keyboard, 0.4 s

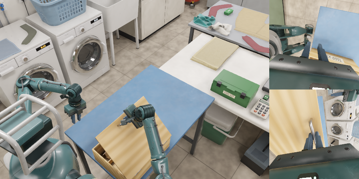R -75 970 733, -46 79 41, -58 -62 53, 10. L -367 1060 804, -13 98 -15, 67 20 71, 25. Base. Camera 2084, -3 72 70, 100 4 0

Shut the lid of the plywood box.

R> a26 f37 w23 k8 l8 x3
